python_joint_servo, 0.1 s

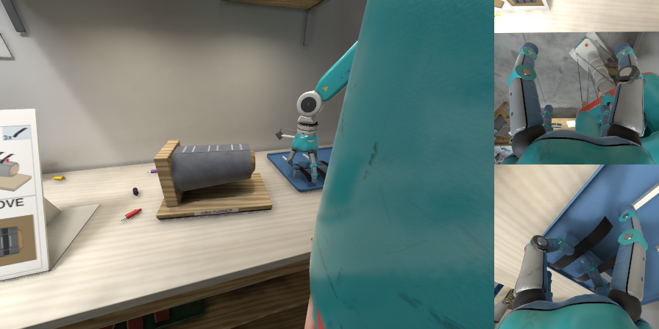R joints -8 104 -41 101 -80 41 -46, 225 -618 898, -1 1 -100, -70 -72 0, 13, tips 0 -13 112, 77 0 121, 0 13 112, -76 0 122. L joints 117 24 -72 85 -63 94 -2, 351 -50 1260, 0 0 -100, 0 -100 0, 126, tips 0 73 123, 73 0 123, 0 -73 123, -73 0 123. Torso joints 554. Base. Head -59 27. Camera 123 -79 1178, 45 -77 -45, -86 -51 0
right.servo_j([-0.132, 1.822, -0.716, 1.765, -1.397, 0.709, -0.810])
right.gripper.move(0.013)
right.move_thumb(0.000, -0.013, 0.112)
right.move_index(0.077, 0.000, 0.121)
right.move_middle(0.000, 0.013, 0.112)
right.move_ring(-0.076, 0.000, 0.122)
left.servo_j([2.035, 0.411, -1.258, 1.490, -1.103, 1.634, -0.029])
left.gripper.move(0.126)
left.move_thumb(0.000, 0.073, 0.123)
left.move_index(0.073, 0.000, 0.123)
left.move_middle(0.000, -0.073, 0.123)
left.move_ring(-0.073, 0.000, 0.123)
torso.move(0.554)
base.move(0.000, 0.000, 0.000)
head.move(-1.038, 0.471)

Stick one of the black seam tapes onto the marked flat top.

right.servo_j([-0.116, 1.815, -0.716, 1.776, -1.449, 0.743, -0.759])
right.gripper.move(0.000)
right.move_thumb(0.000, -0.003, 0.103)
right.move_index(0.076, 0.000, 0.122)
right.move_middle(0.000, -0.002, 0.100)
left.servo_j([2.034, 0.412, -1.258, 1.492, -1.103, 1.633, -0.028])
